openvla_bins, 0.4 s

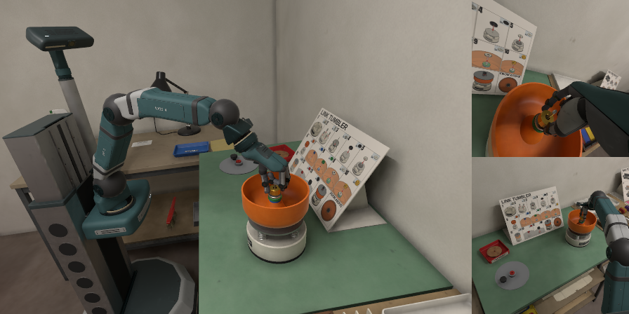R 104 83 686, 15 84 52, 82 19 -53, 7, tips 3 32 125, 27 63 125, 6 44 70. Camera 575, -8 -89 -44

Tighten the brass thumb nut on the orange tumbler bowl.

128 128 128 128 128 128 0 132 128 127 123 129 128 128 128 128
